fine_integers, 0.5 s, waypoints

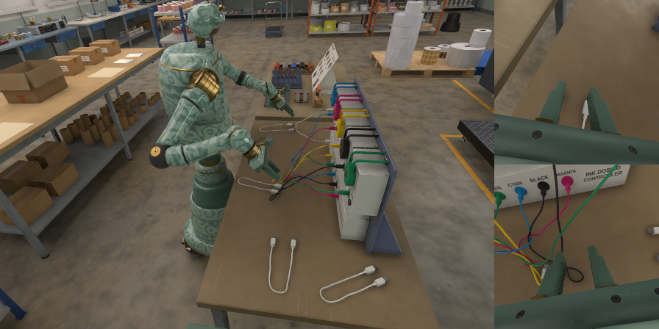R 290 -485 1022, 65 -13 -75, -19 -98 0, 32. L 495 144 961, 66 -2 -75, -5 -100 -2, 32. Base. Camera 134 -1315 1674, 5 81 -58, 99 -9 -5
29045,-48524,102175,28646,-2718,10777,3192,49451,14397,96108,29354,-827,11128,3189,0,0,0

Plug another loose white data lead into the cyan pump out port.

28472,-49428,102246,28288,-3642,10671,3192,48730,16968,89927,29438,-476,11177,3189,-9,4,1
